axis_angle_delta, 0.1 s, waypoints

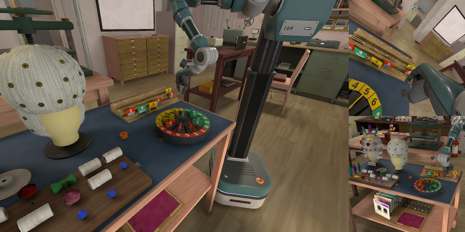R 159 -453 112, -6 -8 -99, -71 -70 10, 7, tips 15 31 124, 15 62 126, 6 44 72, -10 41 65, -22 40 58. Base. Camera 943 -396 414, -86 -9 -50, -13 99 4

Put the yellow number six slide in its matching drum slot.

position: -7.2 -4.6 -0.4; rotation: 0.04 0.10 0.99 4.8; gripper: 0.7; thumb: 0.0 0.0 0.1; index: -0.1 0.0 0.0; middle: 0.1 0.0 0.1; ring: 0.0 -0.1 0.1; little: 0.0 0.0 0.2
base: 0.0 0.0 0.0
